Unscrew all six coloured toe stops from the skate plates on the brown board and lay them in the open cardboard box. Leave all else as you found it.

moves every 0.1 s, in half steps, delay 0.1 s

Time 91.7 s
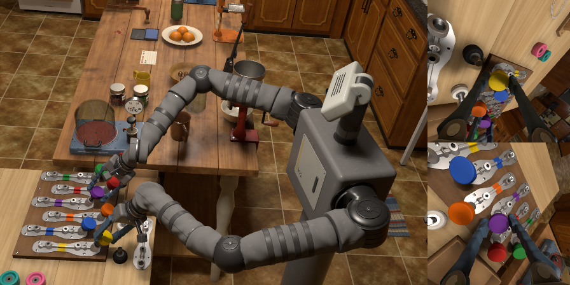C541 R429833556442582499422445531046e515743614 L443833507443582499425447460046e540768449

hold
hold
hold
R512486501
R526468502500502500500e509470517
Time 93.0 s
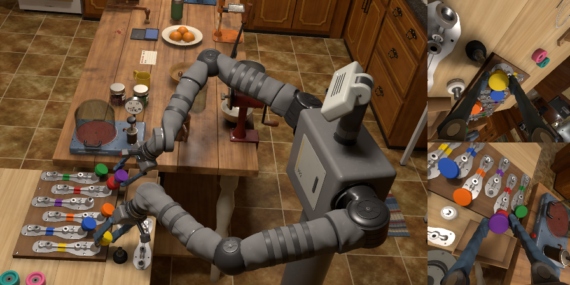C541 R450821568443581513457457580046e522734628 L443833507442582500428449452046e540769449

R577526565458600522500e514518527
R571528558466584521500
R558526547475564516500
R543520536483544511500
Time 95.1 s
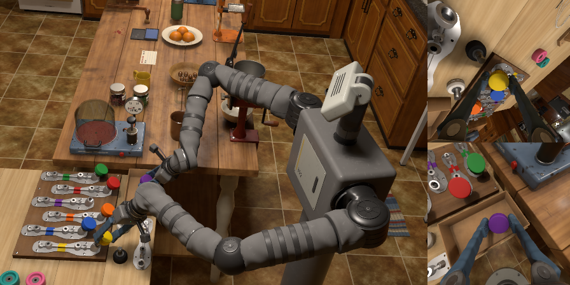C541 R469842583445577531536488592046e523750633 L443833507442582500428449452046e540769449

hold
hold
R500500500500500500510
R500500500500500500508
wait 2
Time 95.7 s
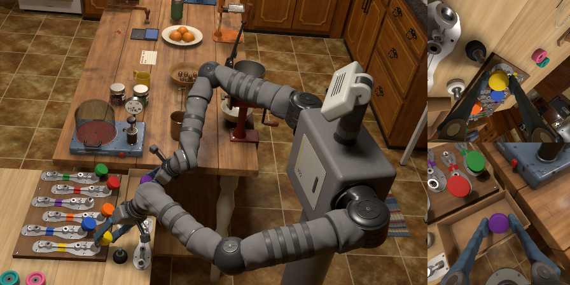C541 R469843583445577531536488593048e523750633 L443833507442582500428449452046e540769449

hold
hold
R502490498 L508492503
R506470497 L519476508
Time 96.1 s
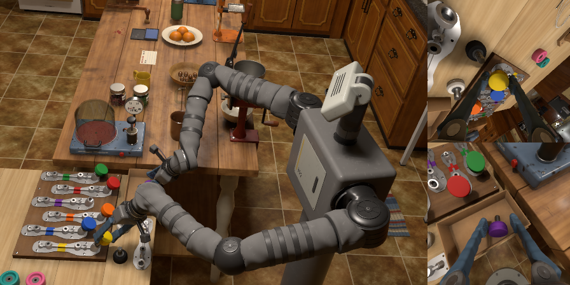C541 R469843583445577531536488593054e523750633 L443833507442582500428449452046e540769449

R500444496496506502500 L534466527494516499500
R484422499490514505500 L545466558484542501500
R459424504473534512500 L552478591472572504500
R437440508450562520500 L552488615461596509500
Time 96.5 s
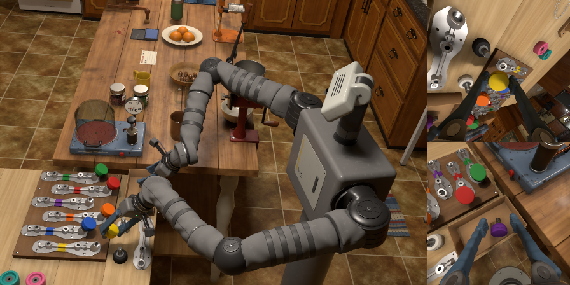C541 R468834583445577531541493591054e525747634 L449828513442582503423447465046e540767446

R423464513434584524500 L551498625455612514500
R418480517425596528500 L547500625452620520500e492474527
R418488517423600527500 L547502623454622526500e492474527
R420492517423602527500 L546502620453620532500e491474529
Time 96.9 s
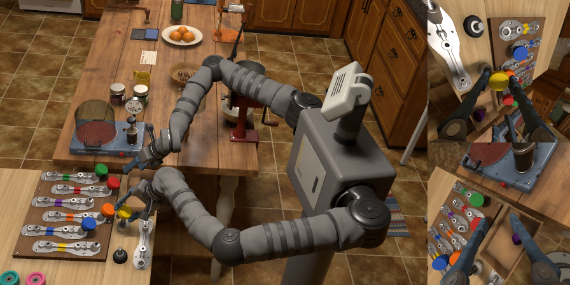C541 R456827585448581527576530558054e526745637 L457828533443580519427440532046e538763450

R420492517425602526500 L548502621455618536500e493478536
R418492517428600524500 L547502623456616542500e492478543
R425494513438586519500 L546500616460604543500
R437494512453566514500 L541500606468588539500
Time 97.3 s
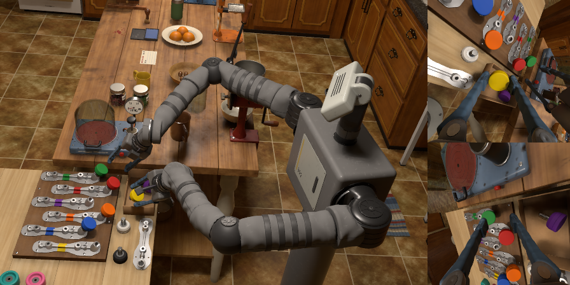C541 R442826588451584522585552489054e526748636 L465828554446575537481445582046e537758456

R455496510469544509500 L534500587477566532500
L526500569484546525500
L520500548491528515500
L510500525495514508500
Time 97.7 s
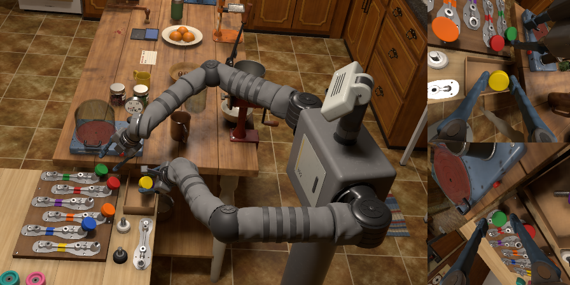C541 R435826589452586519575551459054e524749634 L471828569448571547523458588046e536756464

hold
hold
hold
L500510498
L500520498
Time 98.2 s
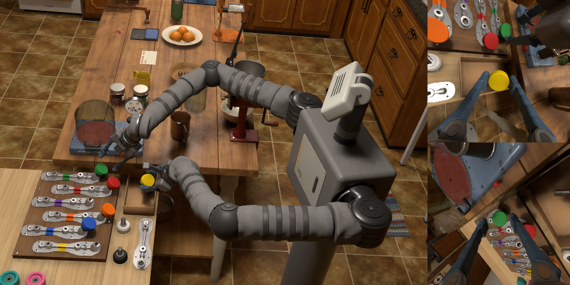C541 R435825589451585519575552459054e524749634 L471828571449571549527460587046e536756466

L500536498
L500544498500498502500e503526506
L500548498
L502548498
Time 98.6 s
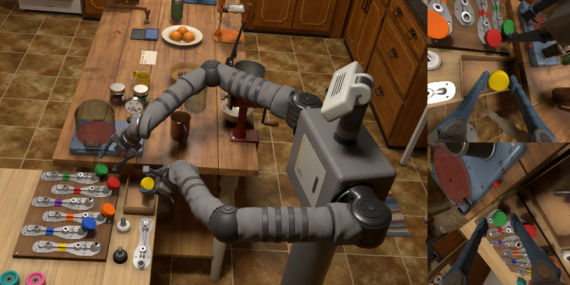C541 R435825589451585519575552459054e524749634 L471833570449571548527460587046e536759466

L500544500
L500538500
L500528500
L502520500
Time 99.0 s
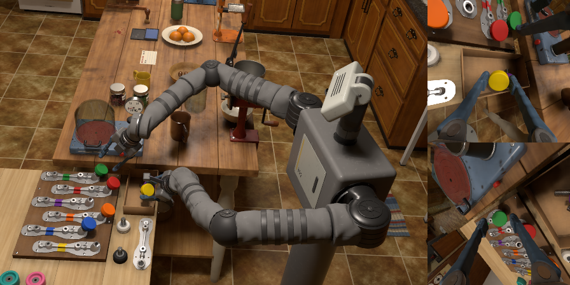C541 R435825589451585519575552459054e524749634 L471841570448571548527460588046e537765468

L500512500
hold
hold
hold
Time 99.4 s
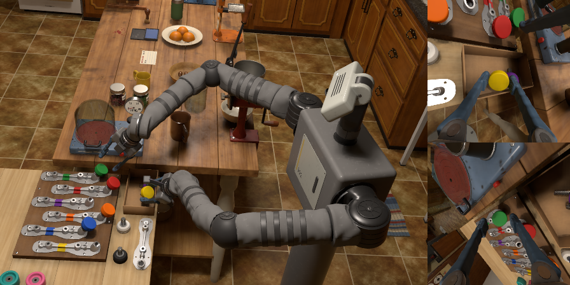C541 R435825589451585519575552459054e524749634 L471843570448570548527460588046e537767468

L502502502500500500510
L500502502500500500507
hold
L500502500
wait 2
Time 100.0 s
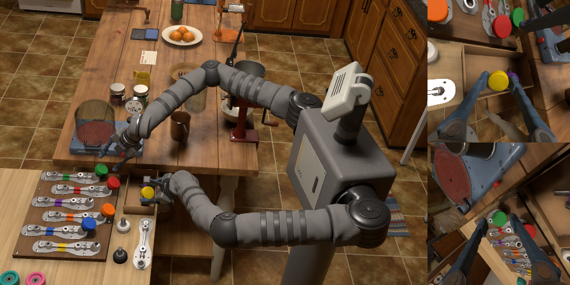C541 R435825589451585519575552459054e524749634 L472843570448570548527459587053e538767468

L504490496
L511470491
L520446476e493454461
L532428457
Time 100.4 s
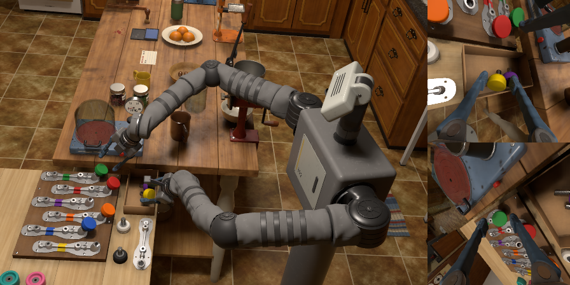C541 R435825589451585519575552459054e524749634 L472842570448570548527460588053e537766467

L542424431
L550430408
L554440390e517442379
L555448380e527444374
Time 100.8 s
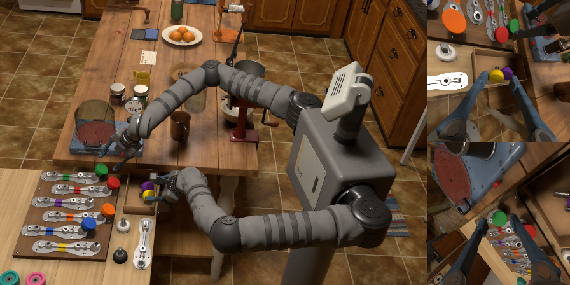C541 R435825589451585519575552459054e524749634 L479830560447570548527460588053e537757453

L555456374
L555460372
L556462370e555458374
L555460372e565454377
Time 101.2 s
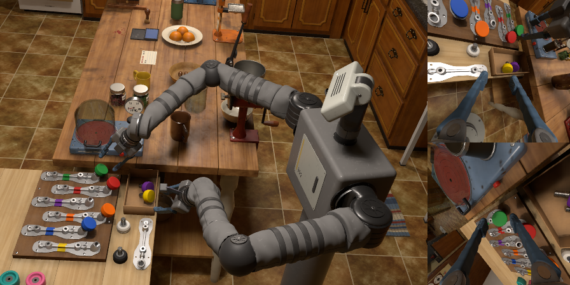C541 R435825589451585519575552459054e524749634 L488822539447570548527460588053e543749431

L555462374e575452382
L553462376
L548464384
L543468397
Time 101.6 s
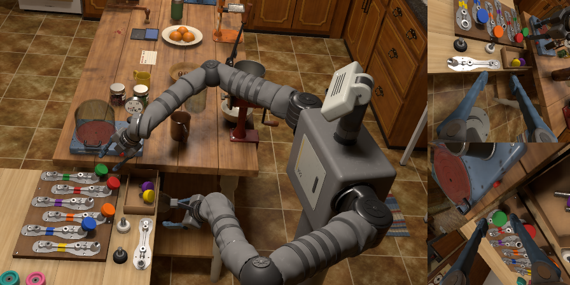C541 R435825589451585519575552459054e524749634 L497815518447570548527460587053e554742411

L537476417e570468434
L528482436e556472453
L518488457e539478469
L510494477e522490484
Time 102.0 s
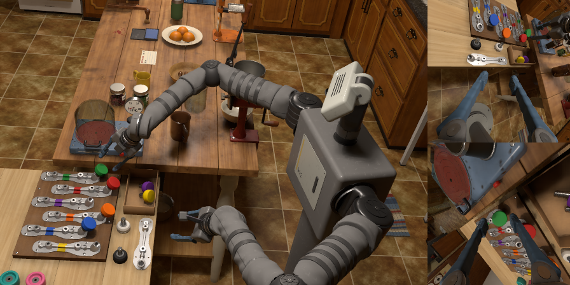C541 R435825589451585519575552459054e524749634 L504810503447570548527460587053e567737398

Le508494495
hold
hold
R494506499492508501504
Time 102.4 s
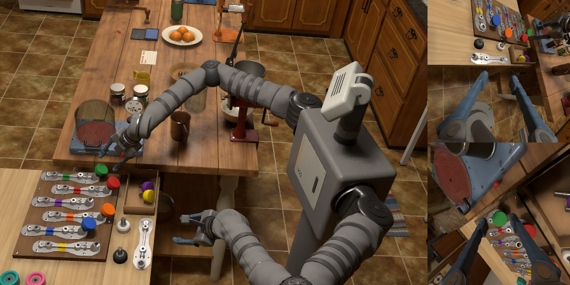C541 R435825589451585519575552459054e524749634 L505809500448570548527460587053e570736396

R488516499482518502500
R482526498467532505500e500512500
R478534496455544508500e502516502
R476536496445558509500
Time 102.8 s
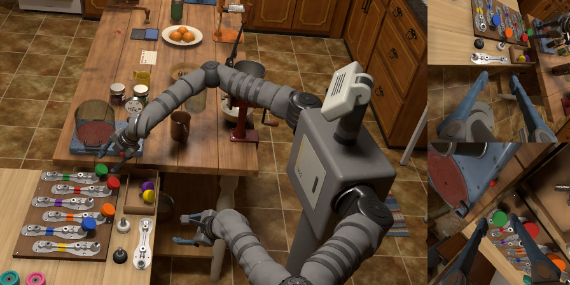C541 R433827589452586516570549448054e524750634 L505809500448570548527460588053e570736396

R474536498439570511500
R476532498437578510500
R480528498437580508500
R484520499443576507500
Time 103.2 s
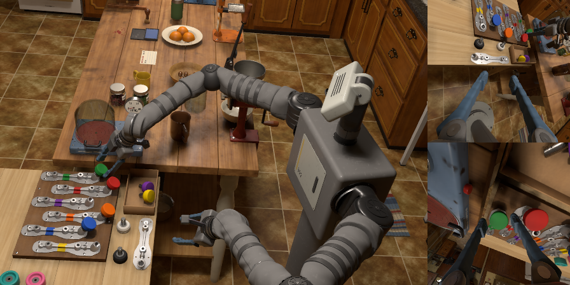C541 R429834589451587505541528413058e525754634 L505809500448570548527460588053e570736396

R488512499449568506500
R494508499461552505500
R496506500474538502500
R498504500486520501500
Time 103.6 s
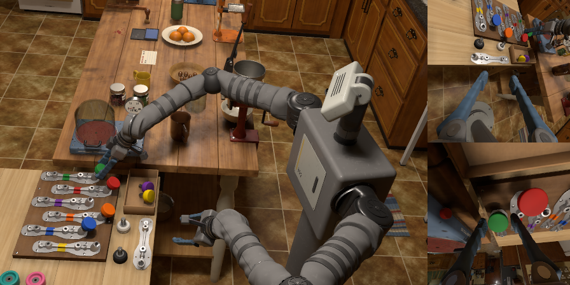C541 R427836588449586499501500400058e526758635 L505809500448570548527460588053e570736396

hold
R500500500
hold
hold
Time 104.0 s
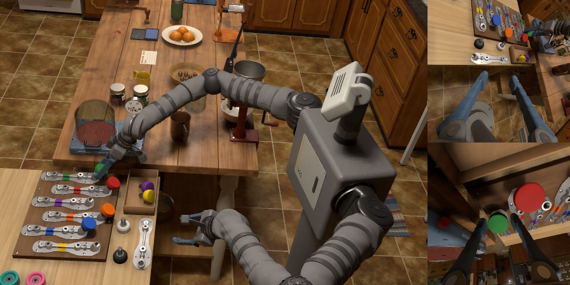C541 R426837588449586498492494400058e526759636 L505809500448570548527460588053e570736396

R500500500500498500479
R500500500504496500500
R500500500510488501500
R500500500520472500500
R500500500540442502500e495488493
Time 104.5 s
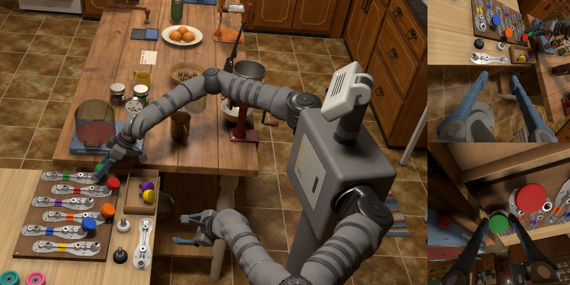C541 R426837588448586499495495400046e526759636 L505809500448570548527460588053e570736396

R500500500562412501500
R500500500576392501500
R500498500582384501500
R498498502582382501500
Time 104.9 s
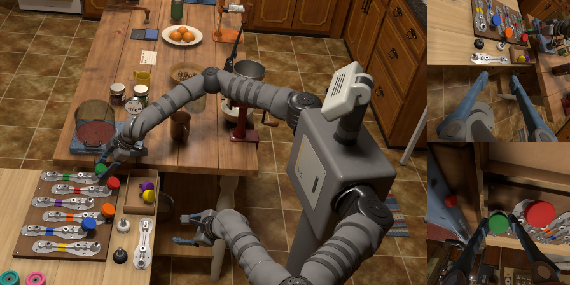C541 R426837588448585502536524410046e525757635 L505809500448570548527460588053e570736396

R498498502582382501500e496484498
R498498502582382501500
R498496502582382501500
R498496502582382501500
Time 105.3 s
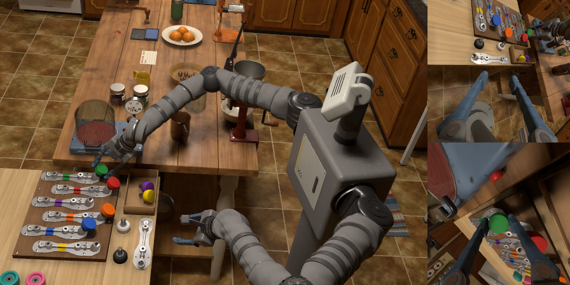C541 R427837588445583505579555472046e524755634 L505809500448570548527460588053e570736396

R498496502582382501500e503482506
R498494502582382503500e503478506
R498494500582382503500
R498492500582382503500
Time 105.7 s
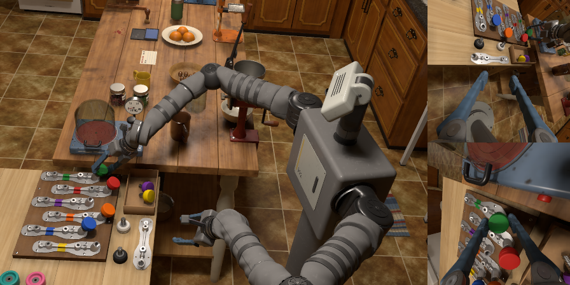C541 R427837588440580505569548553046e525752635 L505809500448570548527460588053e570736396

R498492500582382503500
R500492500582382503500
R500492498582382503500
R500492498582382503500e500466498
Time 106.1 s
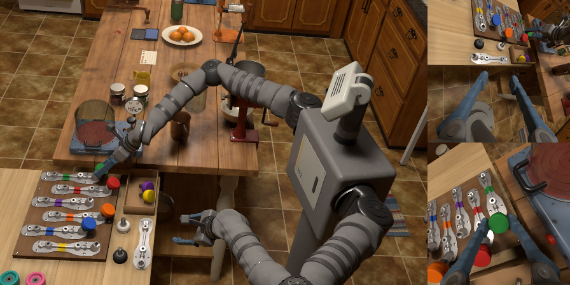C541 R427837588438578501513510599046e525749636 L505809500448570548527460588053e570736396

R500492498582382501500
R500492498582382501500
R500492496576388501500
R500492496554420501500
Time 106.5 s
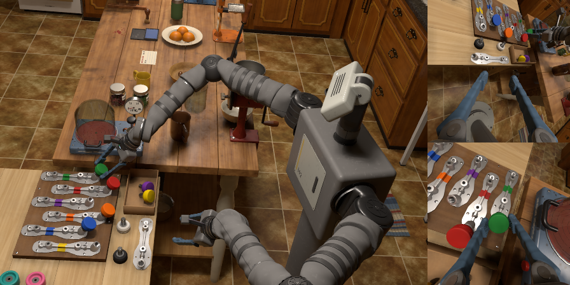C541 R427837589439579496449464578046e525744635 L505809500448570548527460588053e570736396

R500492496528456500500
hold
hold
hold
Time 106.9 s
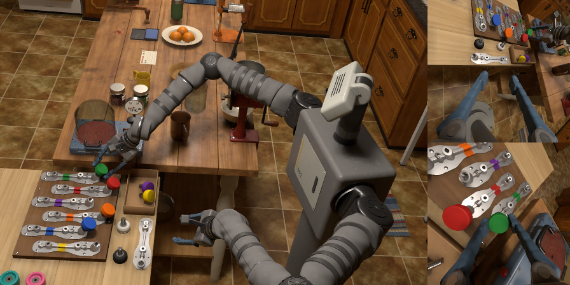C541 R427837589440580494427449545046e524741633 L505809500448570548527460588053e570736396

hold
R500492496498502500510
R500492496492512499500e505510510
R500492498468546499500e509524515
R500492498444582499500
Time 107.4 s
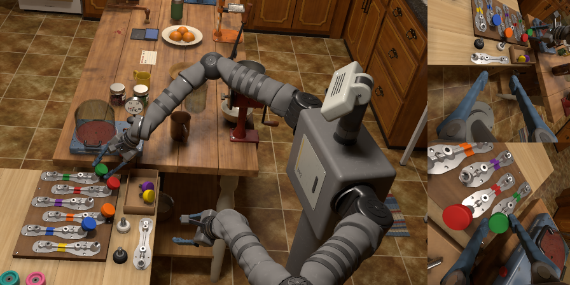C541 R427837589440580494427449546046e524741634 L505809500448570548527460588053e570736396

R500494498426608497500
R502506504418618495500
R500506502416622495500
R500504502416622495500
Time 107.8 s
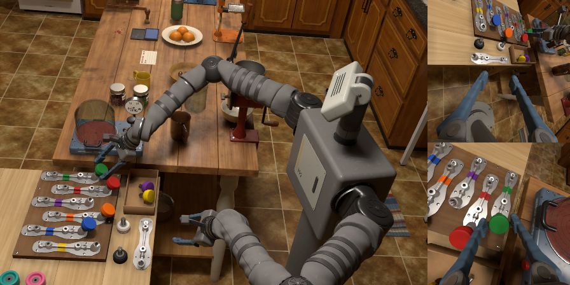C541 R426836588439579497465476590056e525746636 L505809500448570548527460588053e570736396

R500504502416622497500
R500504502416620497500e500518498
R500502502414620498500e500516500
R498502500414620498500e500514500
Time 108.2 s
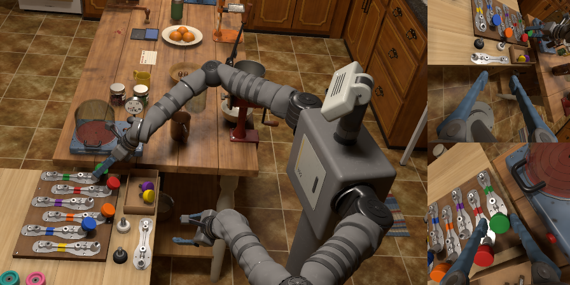C541 R426836588441580501534524591056e525751636 L505809500448570548527460588053e570736396

R500502502416622499500e500518500
R500502502416622499500e500518498
R500502500416622499500e500516498
R502502500418622499500e500514498
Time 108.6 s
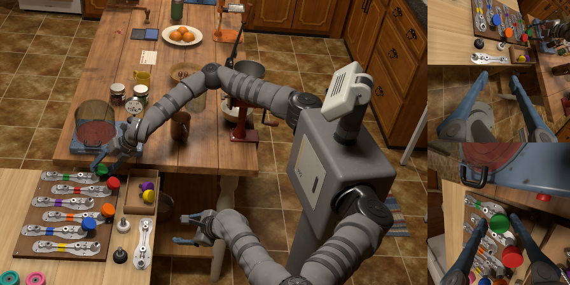C541 R426836589442582502579555528056e525754636 L505809500448570548527460588053e570736396

R500500500418622499500e500514498
R502500498418622499500e500514498
R500500500418622497500e500512500
R500500500416622497500e502512500
